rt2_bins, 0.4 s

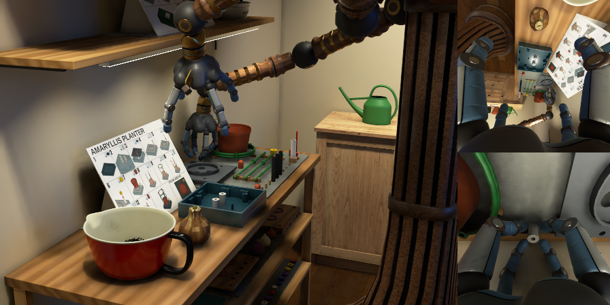R 837 -82 44, 14 2 -99, 59 80 10, 42, tips 0 -31 179, 31 0 179, 0 31 179, -31 0 179. L 404 560 399, 13 -37 -92, 46 85 -28, 195, tips 0 110 179, 110 0 179, 0 -110 179, -110 0 179. Base. Camera -483 1939 775, 48 -83 -29, -86 -50 0

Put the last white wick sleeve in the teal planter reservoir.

0 128 128 128 128 128 128 214 128 132 128 125 128 128 128 124 128 132 128 128 128 128 128 128 128 128 0 128 128 128 128 128 128 128 128 128 128 128 128 128 128 128
